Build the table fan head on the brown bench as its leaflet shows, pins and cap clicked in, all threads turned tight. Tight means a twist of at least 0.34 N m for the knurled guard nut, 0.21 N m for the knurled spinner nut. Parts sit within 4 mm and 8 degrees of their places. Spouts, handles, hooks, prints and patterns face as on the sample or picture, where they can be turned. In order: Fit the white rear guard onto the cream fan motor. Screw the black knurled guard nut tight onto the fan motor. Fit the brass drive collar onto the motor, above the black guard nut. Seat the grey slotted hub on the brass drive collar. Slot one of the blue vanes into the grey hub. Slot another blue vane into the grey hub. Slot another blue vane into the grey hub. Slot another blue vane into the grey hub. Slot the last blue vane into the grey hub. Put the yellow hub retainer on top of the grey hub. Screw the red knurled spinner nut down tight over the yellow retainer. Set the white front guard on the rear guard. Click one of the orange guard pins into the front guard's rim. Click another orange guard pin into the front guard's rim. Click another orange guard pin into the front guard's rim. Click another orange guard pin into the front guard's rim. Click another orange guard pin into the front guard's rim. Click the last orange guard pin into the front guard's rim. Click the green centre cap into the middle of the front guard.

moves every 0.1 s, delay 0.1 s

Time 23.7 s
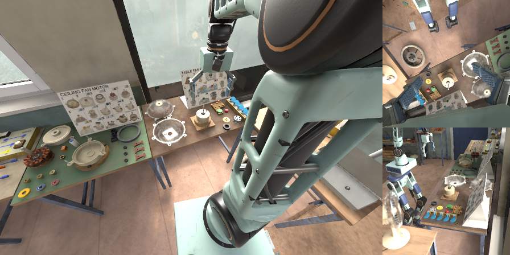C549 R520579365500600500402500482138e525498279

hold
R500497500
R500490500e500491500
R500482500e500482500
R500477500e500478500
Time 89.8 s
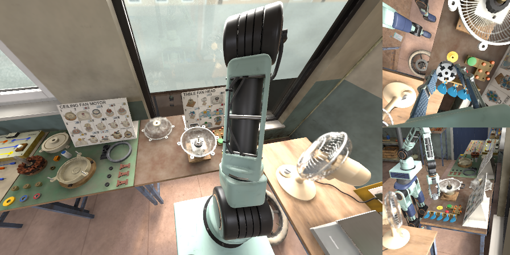C549 R564654360500600501427500569055e528517321

R444478506499473500500
R442481507500472500500
R442481507500472501500
R443482506499472501500
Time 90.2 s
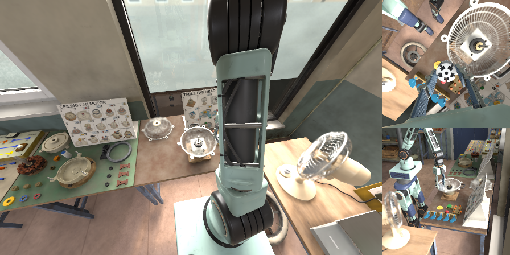C549 R539644362501600500406501533055e518509309

R446484507499474501500
R452488506500477501500
R460493504500481500500
R473497503500487500500
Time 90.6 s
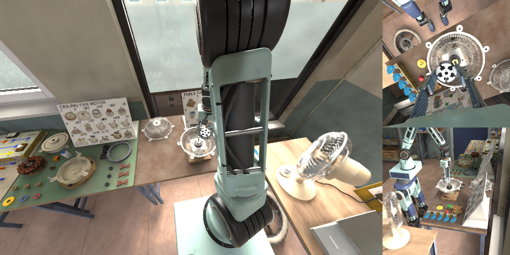C549 R517638365501600500400501496055e513507303

R483501502500492501500
R492504501500496501500
R497504501500498501500
hold
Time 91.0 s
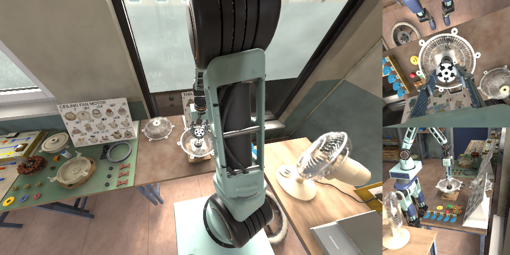C549 R511639365501600500401501485055e511507303

R500501500
hold
hold
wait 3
R500503500
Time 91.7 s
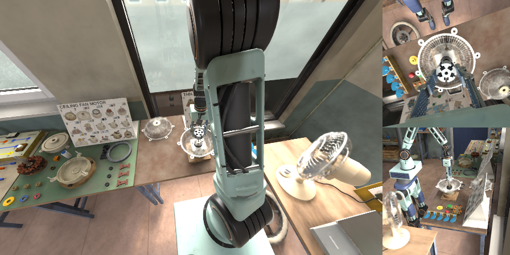C549 R511639365500600500401500485055e511508303

R500506500
R500507500
R500505500
R500504500
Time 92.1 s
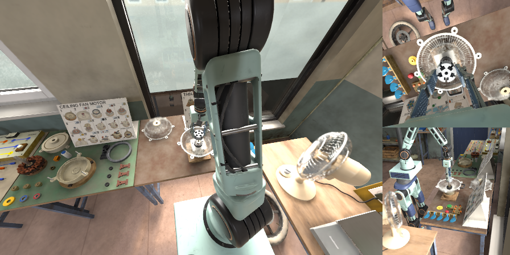C549 R510641365500600500401500485055e511508305

R500503500
hold
hold
hold
R500508500
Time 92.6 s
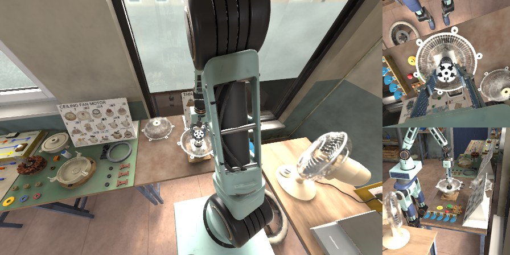C549 R510642365500600500401500485055e510509306

R500516500
R500520500
R500520500
R500517500
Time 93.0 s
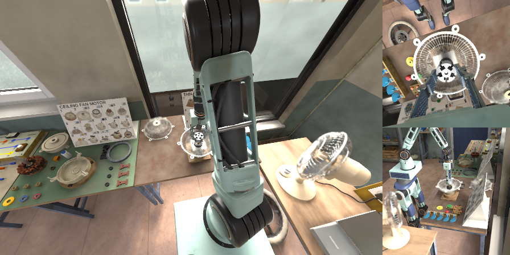C549 R510648365500600500401500485055e509511309

R500512500
R500507500
R500505500
hold
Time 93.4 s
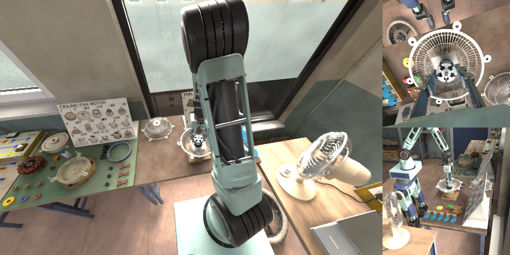C549 R510654366500600500401500485055e508514313

hold
R500501500
R500500500500500500512
hold
hold
